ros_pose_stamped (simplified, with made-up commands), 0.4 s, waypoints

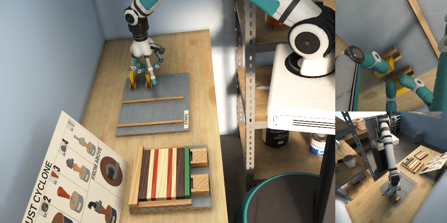R 673 -185 102, 0 0 -100, 97 25 0, 25, tips 0 -20 133, 112 -36 130, 12 17 132, -12 16 133, -112 -36 130. Base. Camera 116 982 985, 30 -69 -66, -95 -28 -14
pose: {position: {x: 0.6731, y: -0.1851, z: 0.1022}, orientation: {x: -0.614, y: -0.789, z: 0.000, w: 0.001}}
gripper: {position: 0.0246}
thumb: {thumb_x: 0.0000, thumb_y: -0.0201, thumb_z: 0.1326}
index: {index_x: 0.1116, index_y: -0.0362, index_z: 0.1304}
middle: {middle_x: 0.0117, middle_y: 0.0166, middle_z: 0.1324}
ring: {ring_x: -0.0120, ring_y: 0.0165, ring_z: 0.1327}
little: {little_x: -0.1116, little_y: -0.0365, little_z: 0.1303}
base: {forward: 0.0000, left: 0.0000, turn_left: 0.000}

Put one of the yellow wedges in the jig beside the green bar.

pose: {position: {x: 0.6851, y: -0.2064, z: 0.1015}, orientation: {x: -0.615, y: -0.789, z: 0.000, w: -0.002}}
gripper: {position: 0.0244}
thumb: {thumb_x: 0.0000, thumb_y: -0.0196, thumb_z: 0.1326}
index: {index_x: 0.1135, index_y: -0.0370, index_z: 0.1284}
middle: {middle_x: 0.0119, middle_y: 0.0167, middle_z: 0.1323}
ring: {ring_x: -0.0125, ring_y: 0.0161, ring_z: 0.1327}
little: {little_x: -0.1135, little_y: -0.0364, little_z: 0.1280}
base: {forward: 0.0000, left: -0.0001, turn_left: 0.000}
